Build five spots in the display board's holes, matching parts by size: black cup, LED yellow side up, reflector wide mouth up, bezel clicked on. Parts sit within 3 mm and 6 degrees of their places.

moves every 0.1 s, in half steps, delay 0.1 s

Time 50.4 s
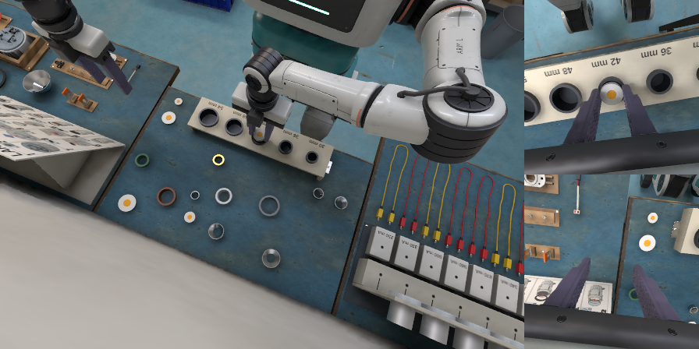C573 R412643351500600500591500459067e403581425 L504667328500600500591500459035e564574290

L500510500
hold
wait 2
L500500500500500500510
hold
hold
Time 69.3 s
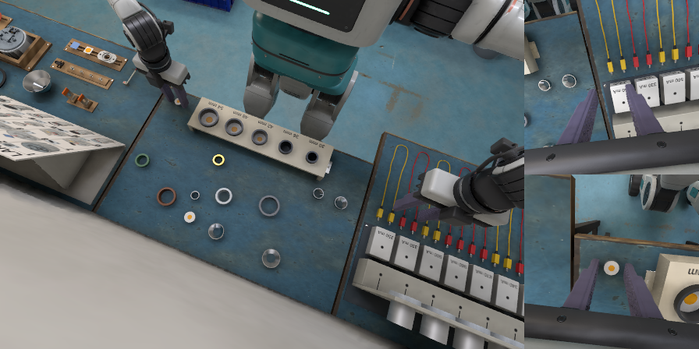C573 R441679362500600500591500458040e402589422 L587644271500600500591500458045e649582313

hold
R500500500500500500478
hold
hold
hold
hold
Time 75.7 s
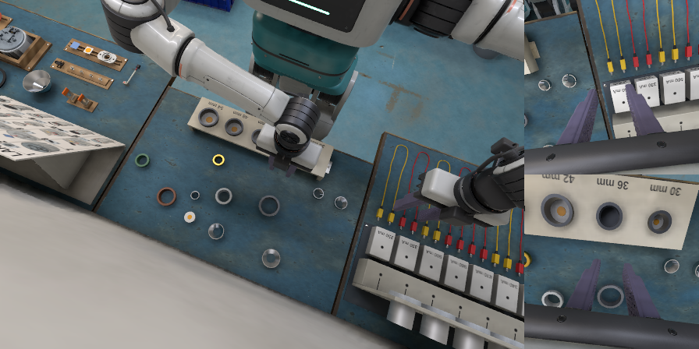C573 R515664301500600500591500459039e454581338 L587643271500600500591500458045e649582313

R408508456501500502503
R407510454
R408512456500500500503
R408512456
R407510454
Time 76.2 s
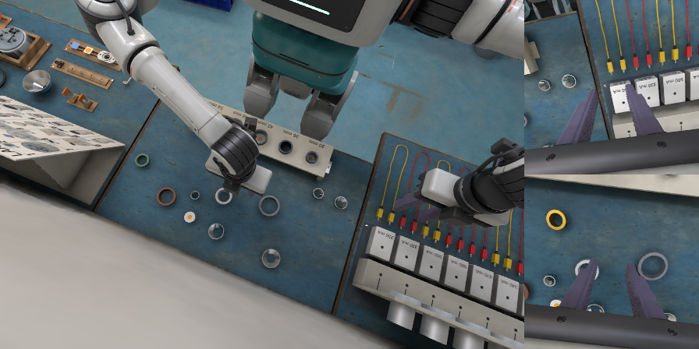C573 R490666288501600501591500459045e442584343 L587644271500600500591500458045e649582313

R408512456
R408514456
R412516456
R417516458
R432516467
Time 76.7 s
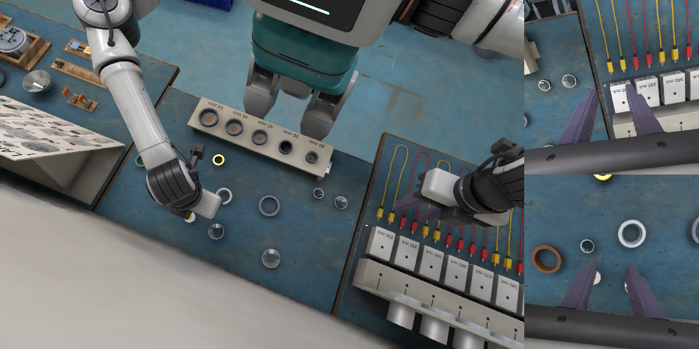C573 R465670276501600501591500459045e438589345 L587643271500600500591500459045e649582313

R454516477
R477510488
R494502496
hold
hold
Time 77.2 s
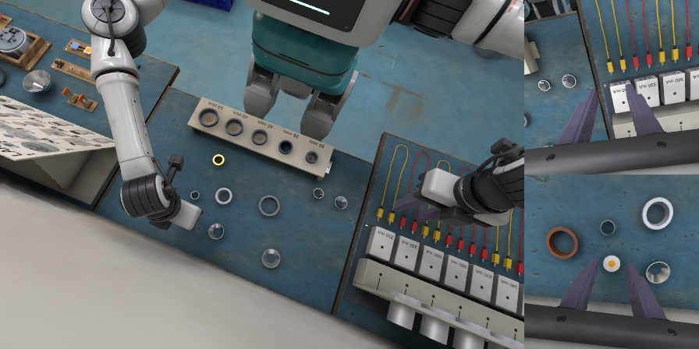C573 R456673272501600500591500459045e439592344 L587643271500600500591500459045e649582313

R499520498
R499538498
R500536500
R500522500
R500510500
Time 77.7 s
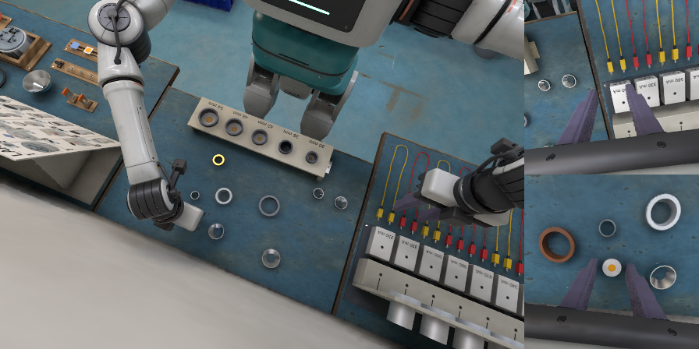C573 R456679272500600500591500459045e440595344 L587644271500600500591500459045e649582313

hold
hold
R500500500500500500479
hold
hold
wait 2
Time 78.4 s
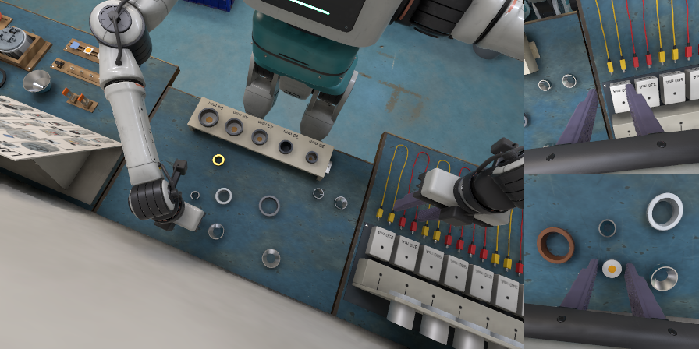C573 R456680272500600500591500459032e441596344 L587644271500600500591500458045e649582313

hold
hold
R500500500500500500494
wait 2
R506482504
R513466509
R533462525
R556468541
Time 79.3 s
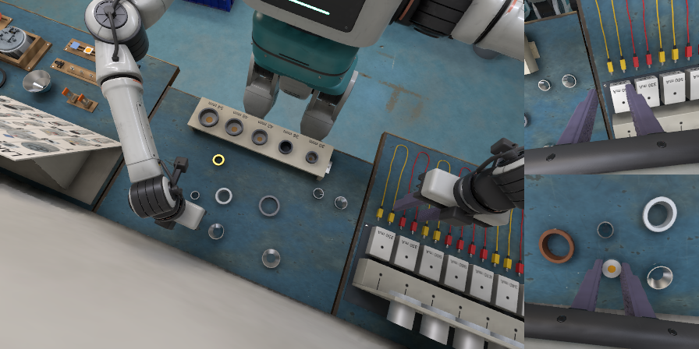C573 R458676273500600500591500459029e439594344 L587644271500600500591500459045e649582313

R572472553e482464513
R579476559
R580480560
R582480560
R584482561
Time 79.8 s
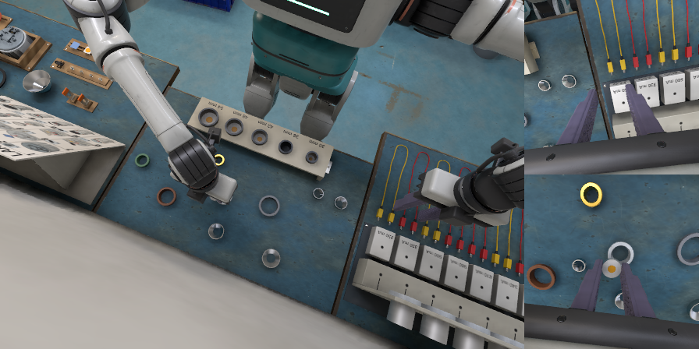C573 R476669287500600499591500459029e434585348 L588644271500600500591500459045e649582313

R585484561
R583486561
R583488561
R583488561
R583490561
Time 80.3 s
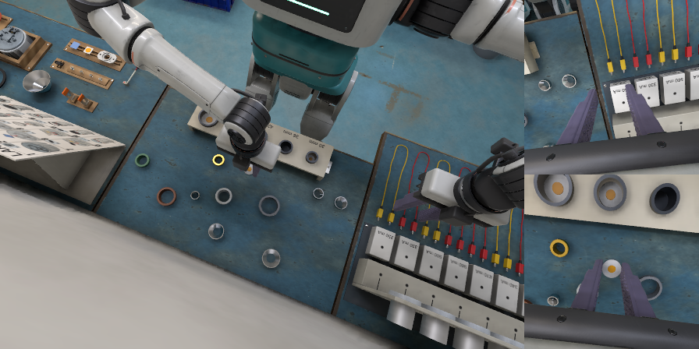C573 R499665304500600500591500459029e439581345 L587643271500600500591500459045e649582313

R582494560e546484479
R576498556e546490479
R560506545e538498483
R543512531
R523510516
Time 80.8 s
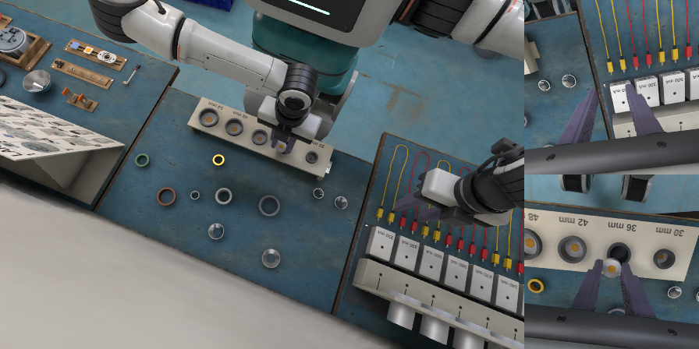C573 R520664319500600500591500459029e450578340 L588643271500600500591500459045e649582313

R506506504
hold
hold
hold
R499504498
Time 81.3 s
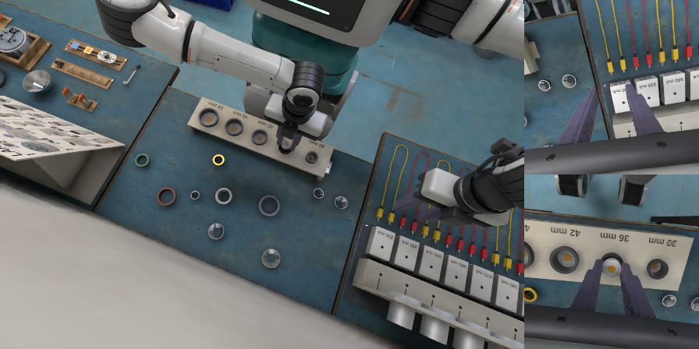C573 R522665321500600500591500459029e452579339 L587644271500600500591500458045e649582313

R499510498
R499514498
R500514500
R501510502
hold
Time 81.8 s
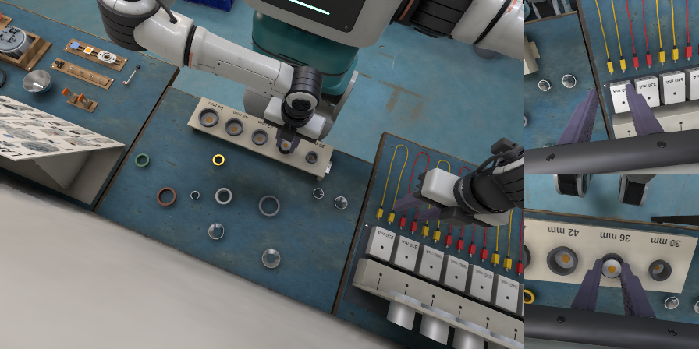C573 R522668321500600500591500459029e452580339 L587644271500600500591500459045e649582313

R500500500
hold
R500500500500500500510
R500500500500500500509
hold
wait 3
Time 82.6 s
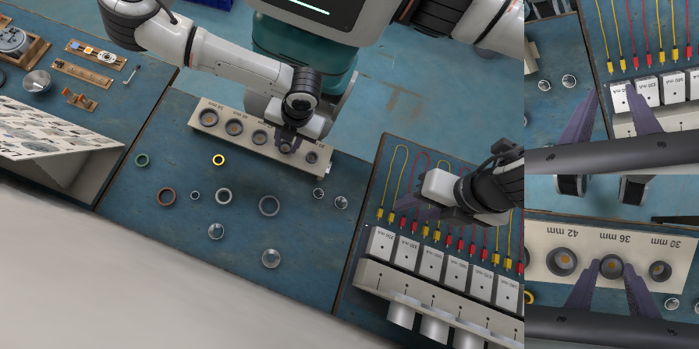C573 R522668321500600500591500459039e452581339 L587644271500600500591500459045e649582313

hold
hold
R496482495
R489468485
R471474465
R452488443498500501504
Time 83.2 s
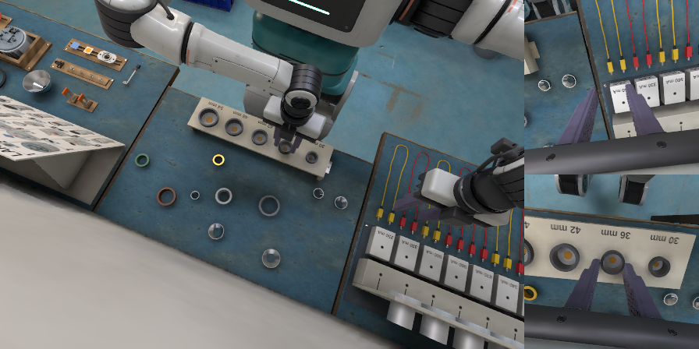C573 R521665319500600500591500459038e451579340 L588643271500600500591500459045e649582313

R440498426
R432504419498500501510
R430508418
R430510418499500503506
R432512417497500503500
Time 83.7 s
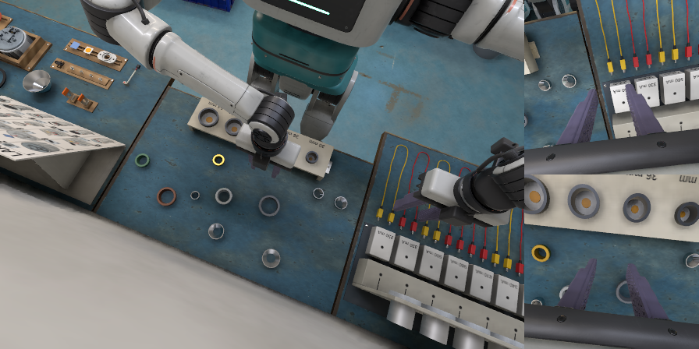C573 R505664300500600499591500459048e444581342 L587643271500600500591500458045e649582313

R434514418496500502504
R432516419496500502500
R432516417496500502500
R434518418496500502500
R440520422496500502500
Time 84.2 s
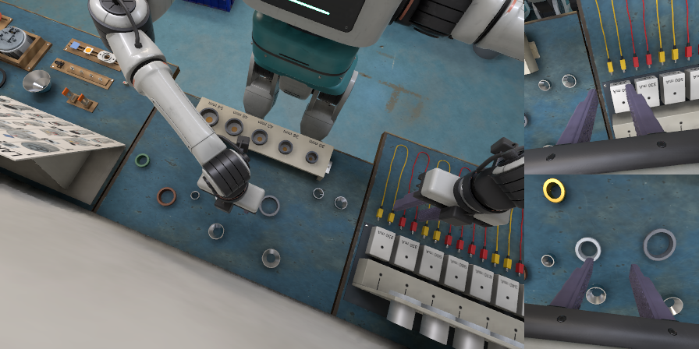C573 R486668277499600498591500459058e447588340 L587643271500600500591500459045e649582313

R451520436
R467518456
R483512477
R496504491
hold
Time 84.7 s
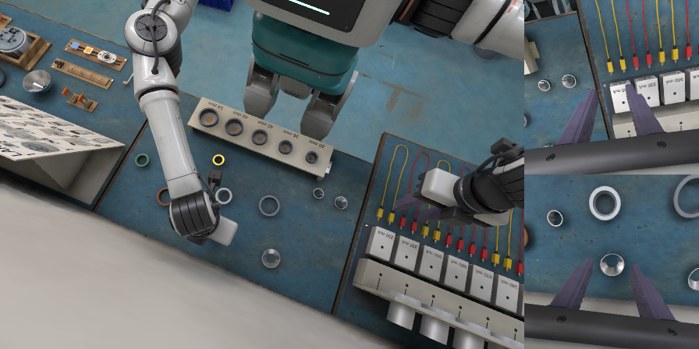C573 R475673263499600498591500459058e456594337 L587644271500600500591500459045e649582313

hold
R501518497
R501534497
R502534499
R500520500
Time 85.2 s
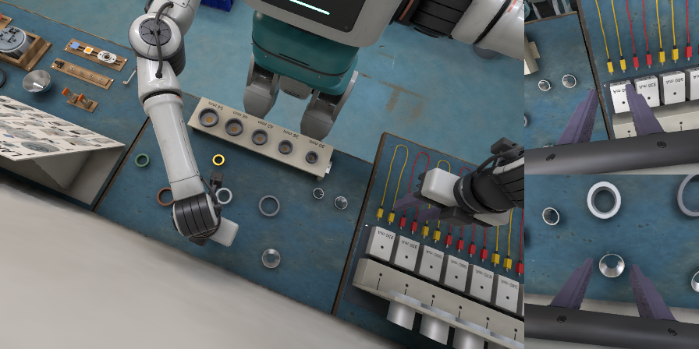C573 R475677263498600497591500459058e458596336 L587644271500600500591500459045e649582313

hold
R500502500
hold
R500500500500500500478
hold
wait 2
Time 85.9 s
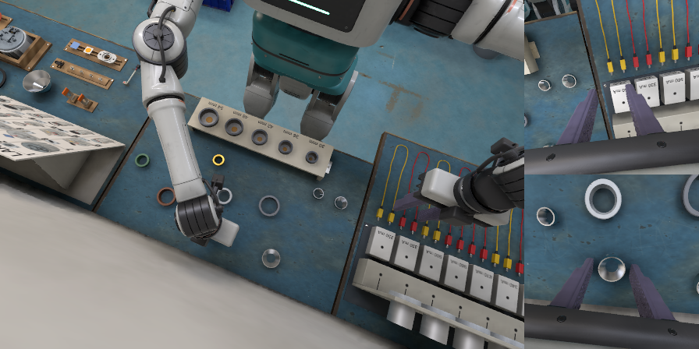C573 R475679263498600497591500459058e458598336 L587644271500600500591500459045e649582313

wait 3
R500500500500500500495
hold
hold
R501480506
R503464516
R506460541
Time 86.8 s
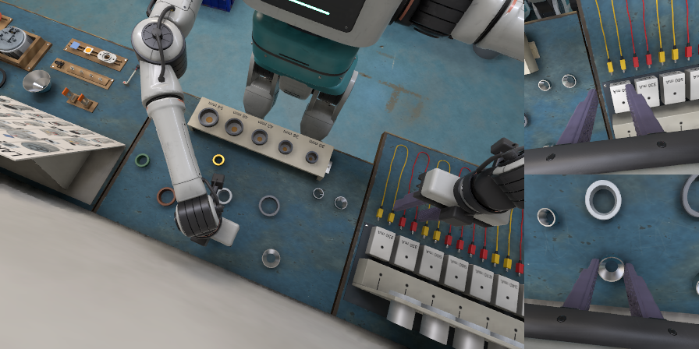C573 R475678263498600497591500459040e457597337 L588644271500600500591500459045e649582313

R510468570
R513472591e418454542
R515474601
R515476605
R516480607
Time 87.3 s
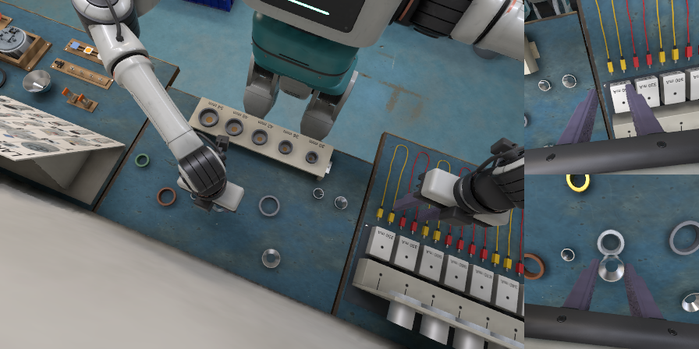C573 R478669282498600495591500459040e437585346 L587644271500600500591500459045e649582313

R516482607
R516484607
R515486605
R517488606e470478536
R517492604e476480530
